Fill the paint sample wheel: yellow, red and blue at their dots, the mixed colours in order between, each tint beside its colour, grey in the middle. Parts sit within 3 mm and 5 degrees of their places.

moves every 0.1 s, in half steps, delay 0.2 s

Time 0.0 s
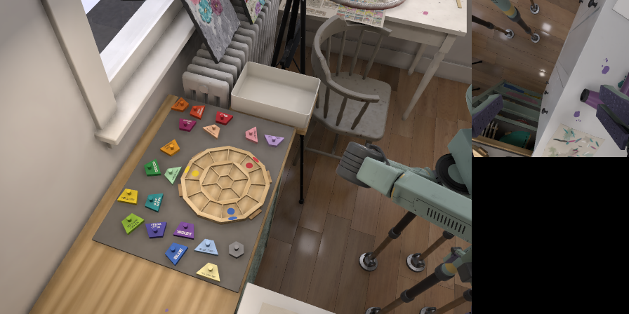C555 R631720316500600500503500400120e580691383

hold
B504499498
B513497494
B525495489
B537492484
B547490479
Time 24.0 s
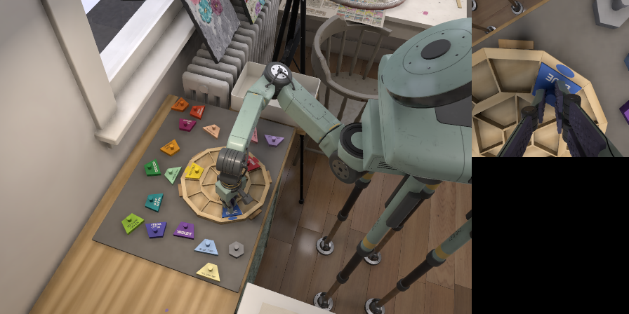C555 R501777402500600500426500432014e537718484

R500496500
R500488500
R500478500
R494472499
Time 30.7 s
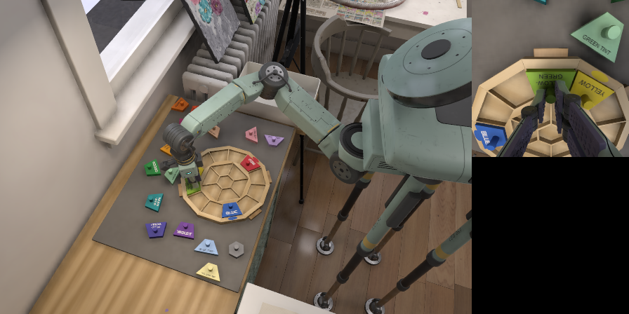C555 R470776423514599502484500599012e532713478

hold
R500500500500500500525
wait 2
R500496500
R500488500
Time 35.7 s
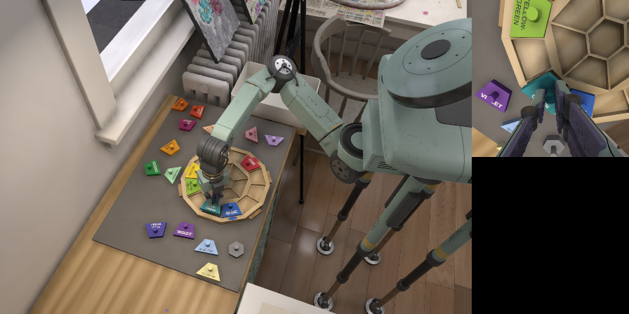C555 R487772402497600492591506542013e539709483

hold
hold
R499498502489502498500
R498496503479504497500
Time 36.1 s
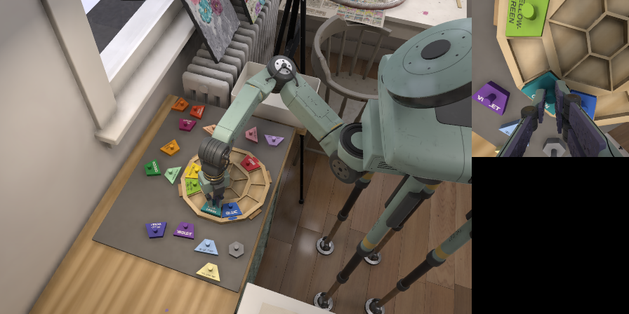C555 R487773402497600492591506542012e539710483

R498496503477504496500
R498498503481502496500
R499500502488500497500
R500500500
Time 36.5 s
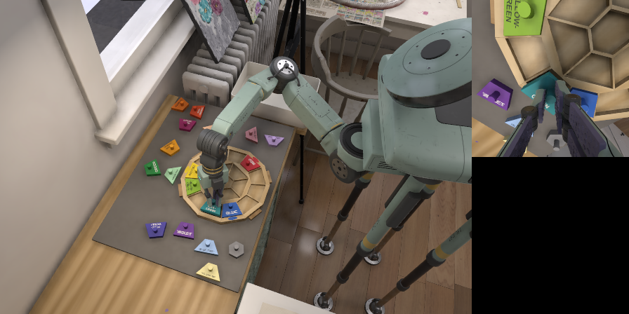C555 R487772403499598478592510538012e542715487

hold
hold
R502508501
R502514504502500501500
R501512505
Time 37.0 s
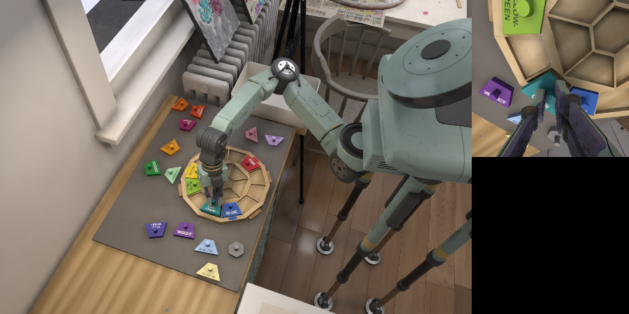C555 R487772403499597475592511538012e543717489

R501508505
R500510500508500498500
R498514496516500496500
R498510496514500496500
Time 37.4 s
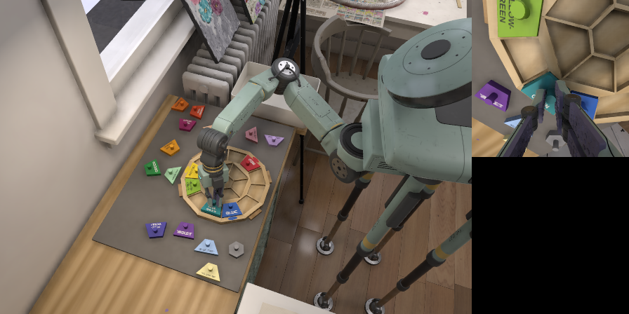C555 R487774404499597475592511538012e544718490

hold
hold
R500500500500500500525
hold
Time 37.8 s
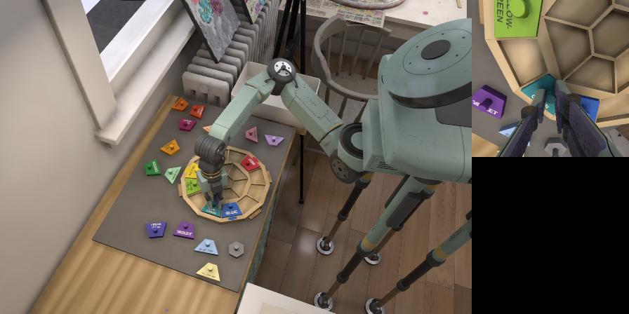C555 R487776403501599483592505539012e540715486

R500498500
R500496500
R500488500
R498480499
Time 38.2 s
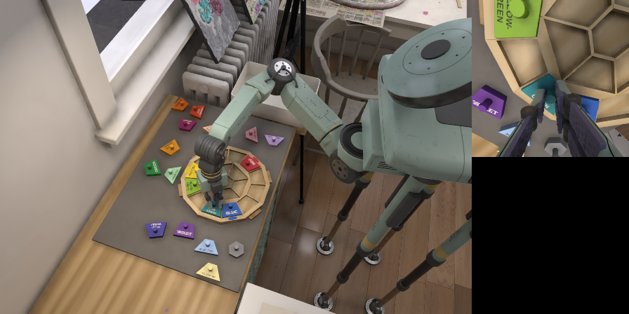C555 R487776403501599483592505539015e540715486

R495474497
R489472491503496499500
R473482475507492500500
R456492460509488501500
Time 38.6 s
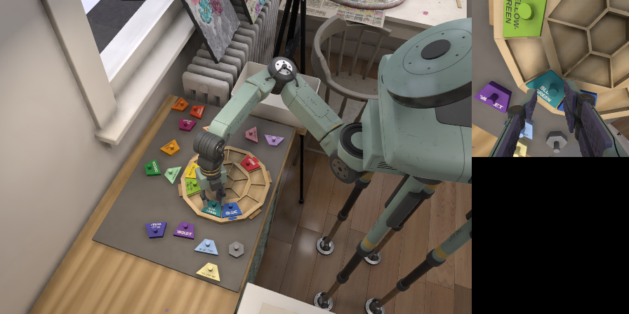C555 R486771402502599484592505540038e539712484

R440498448512484503500
R434502443514482504500
R437510445514482504500
R446520454513484505500
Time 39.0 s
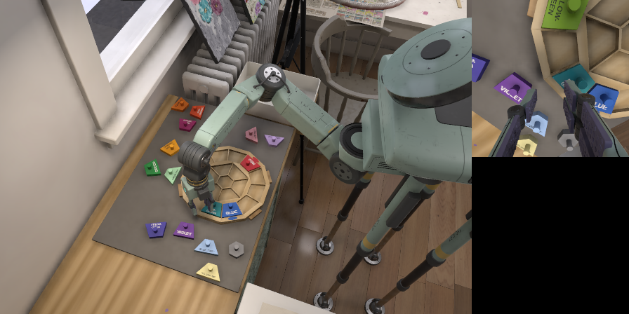C555 R476770394502600491587502548038e530710474

R461522468509490505500
R474520480505494503500
R488512493
R497506498
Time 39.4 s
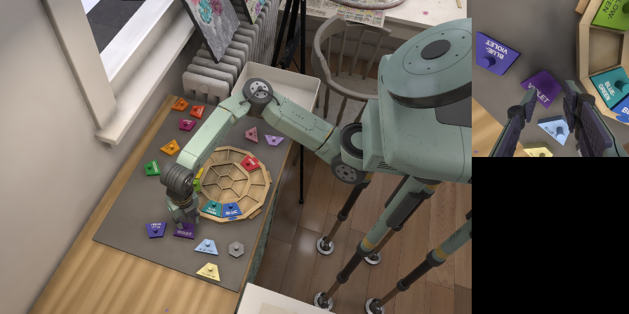C555 R465773385501600500582499557038e519711459

R500502500499500502500
hold
R500502500500500500462
R500518500
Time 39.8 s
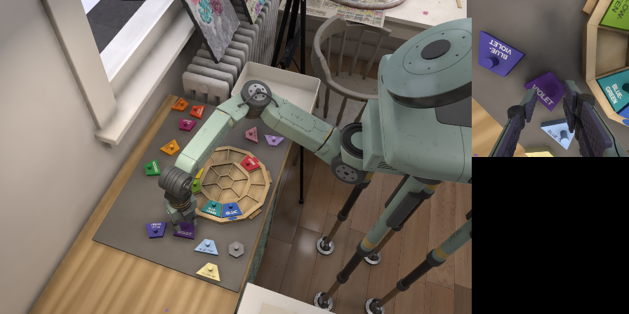C555 R464775385500600500582500558038e518712457

R502534501
R502528501
R500512500499500502500
hold
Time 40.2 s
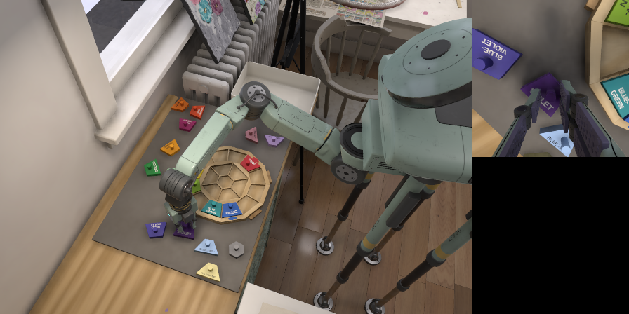C555 R465780385500600500582500558017e518714457

hold
hold
R500500500
R500488500
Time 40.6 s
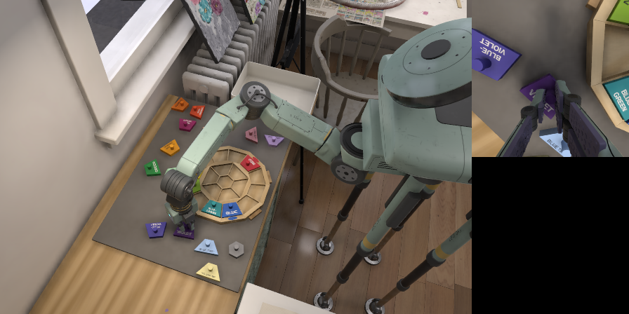C555 R465780385500600500582500558013e518714458

R502472501
R508456507500494500500
R520446514500484500500
R545452526500468500500e525486536
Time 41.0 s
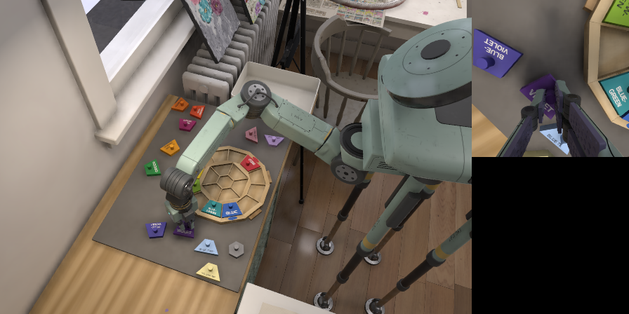C555 R465776385500600500581500558012e518713458

R569462541501450498500
R587480554501438498500
R599492561501428498500
R606498565499424497500
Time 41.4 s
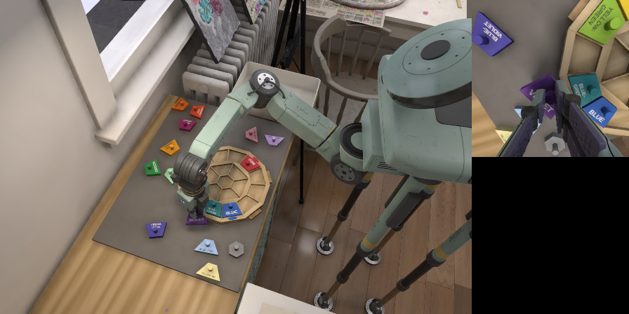C555 R479766393499600500557501582012e527709470

R604500564498424496500
R607502563499422495500
R604502564497424494500e569548571
R594502558497432494500e564554561
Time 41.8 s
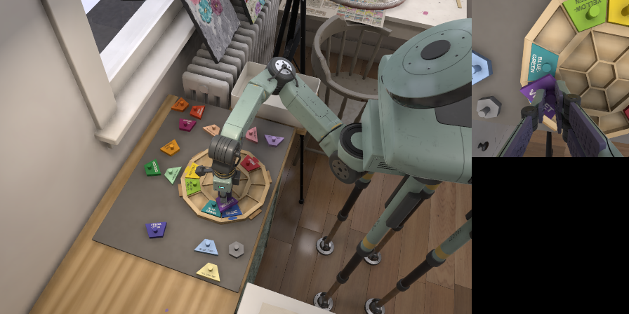C555 R502766407500600499503501600012e543713487

R583506549498440492500e558546551
R560520533498456492500e545520529
R537530520498474492500e535500519
R519530511500488493500e518498508
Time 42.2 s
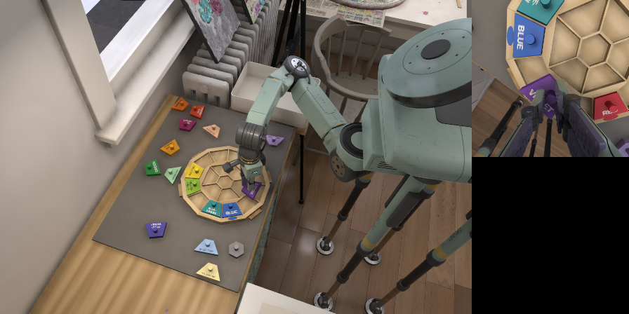C555 R518767416504600497464504593012e553721497

R507524504499494497500e509504505
R502512501498498499500
hold
hold
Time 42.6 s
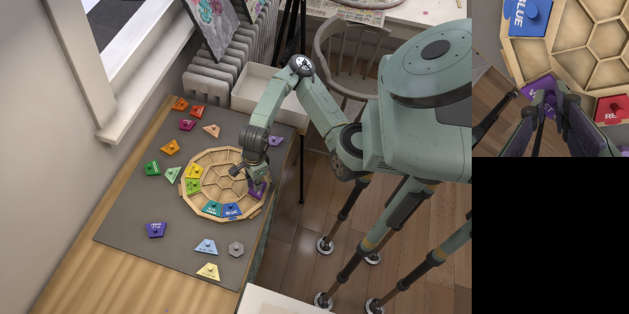C555 R522773418508600497455506589012e559722499

hold
R497508501500498500500
R495514501
R495510501500498500500
R495506501
